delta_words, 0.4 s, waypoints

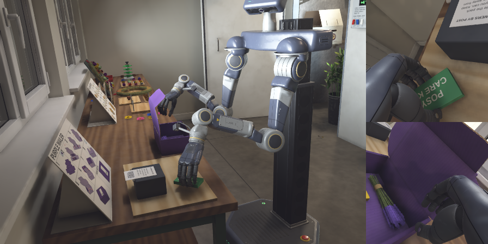R -118 467 1641, -25 91 -33, -55 -41 -73, 28, tips 15 26 124, 21 68 125, 4 68 125, -13 68 122, -27 71 110. L -19 551 1026, 0 100 0, 48 1 88, 50, tips 15 -12 124, 21 -77 126, 4 -77 125, -13 -77 122, -27 -73 109. Base. Camera 1346, -2 30 95, 100 7 0

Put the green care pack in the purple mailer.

R ccw 1 open 1t500500500i500501500r500500500l500499500 L up 80 away 40 tipaway 0 close 15t500488498i500507499m500504499r500502500l500500500 B500500500
